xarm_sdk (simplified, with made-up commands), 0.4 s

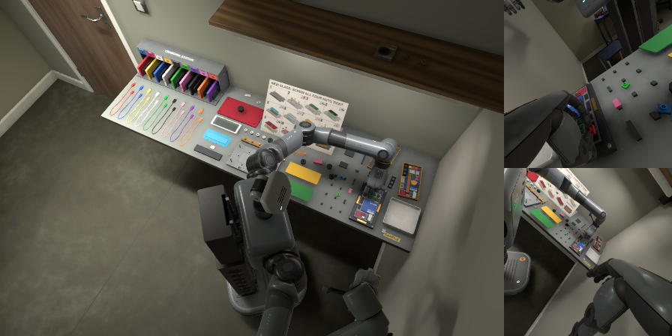R 276 -317 1179, -4 -24 -97, 65 73 -21, 96, tips 17 -13 122, 29 106 123, 6 107 125, -18 107 121. L 555 140 838, 0 0 -100, 51 86 0, 2, tips 17 -32 108, 25 -57 109, 6 -44 65, -13 -41 59. Base. Camera 14 -427 2304, 2 48 -88, 98 -20 -8
right.set_servo_cartesian([276.2, -317.1, 1179.3, -168.0, 7.4, 139.6])
right.set_gripper_position(850)
right.move_thumb(16.9, -12.7, 121.9)
right.move_index(29.1, 106.0, 123.5)
right.move_middle(5.6, 107.0, 124.6)
right.move_ring(-18.0, 106.8, 121.1)
left.set_servo_cartesian([555.2, 140.0, 837.6, -179.9, -0.2, 149.4])
left.set_gripper_position(20)
left.move_thumb(17.0, -31.8, 108.0)
left.move_index(24.9, -57.2, 109.0)
left.move_middle(5.6, -43.9, 65.4)
left.move_ring(-13.4, -41.5, 58.7)
base.move(0.0, 0.0, 0.0)

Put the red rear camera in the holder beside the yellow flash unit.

right.set_servo_cartesian([276.1, -317.2, 1179.2, -168.0, 7.4, 139.6])
right.move_thumb(16.8, -12.7, 121.9)
right.move_index(29.1, 105.9, 123.5)
left.set_servo_cartesian([560.5, 141.9, 831.4, -180.3, 0.0, 150.4])
left.set_gripper_position(0)
left.move_thumb(18.0, -36.1, 105.5)
left.move_index(24.8, -52.9, 106.8)
left.move_middle(5.6, -43.9, 65.3)
left.move_ring(-13.3, -41.5, 58.6)
